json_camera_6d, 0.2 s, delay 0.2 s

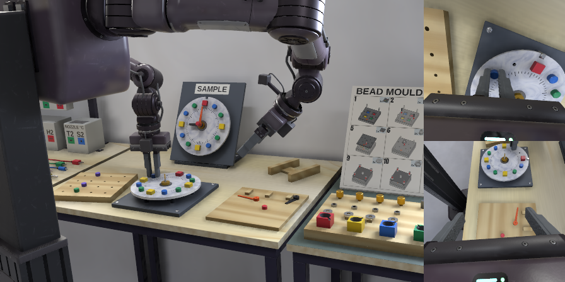R 98 9 1350, -59 66 47, 40 -27 88, 110. L -173 94 1608, 7 96 27, 97 0 -24, 14. Base. Camera 571, -7 -96 -27
{"right": {"position": [0.098, 0.009, 1.350], "rotation": [-0.705, -0.702, 0.098, 0.395, -0.275, 0.877], "gripper": 0.110}, "left": {"position": [-0.173, 0.094, 1.608], "rotation": [0.225, -0.277, 0.934, 0.972, -0.003, -0.235], "gripper": 0.014}, "base": [0.000, 0.000, 0.000]}

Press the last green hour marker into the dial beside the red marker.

{"right": {"position": [0.098, 0.008, 1.349], "rotation": [-0.706, -0.702, 0.098, 0.395, -0.275, 0.876], "gripper": 0.110}, "left": {"position": [-0.172, 0.094, 1.608], "rotation": [0.225, -0.278, 0.934, 0.972, -0.007, -0.236], "gripper": 0.026}, "base": [0.000, 0.000, 0.000]}
